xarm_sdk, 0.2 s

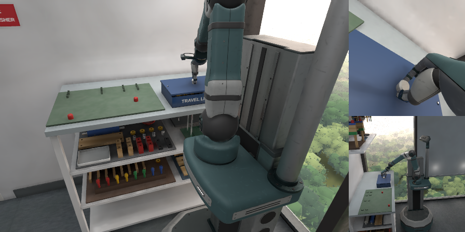R -67 -481 92, 1 -2 -100, -30 -95 2, 11, tips 14 29 124, 15 64 126, 6 45 63. Base. Camera 358 475 460, -28 -83 -49, -95 31 1
arm.set_servo_cartesian([-66.9, -481.2, 92.3, 179.0, -0.7, -17.5])
arm.set_gripper_position(94)
arm.move_thumb(14.1, 28.9, 124.1)
arm.move_index(15.2, 64.1, 125.6)
arm.move_middle(6.4, 44.9, 62.5)
base.move(0.0, 0.0, 0.0)

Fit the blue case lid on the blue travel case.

arm.set_servo_cartesian([-67.9, -481.5, 85.2, 179.0, -0.6, -17.7])
arm.set_gripper_position(0)
arm.move_thumb(16.6, 46.0, 119.1)
arm.move_index(17.5, 47.0, 120.1)
arm.move_middle(6.4, 45.0, 62.5)
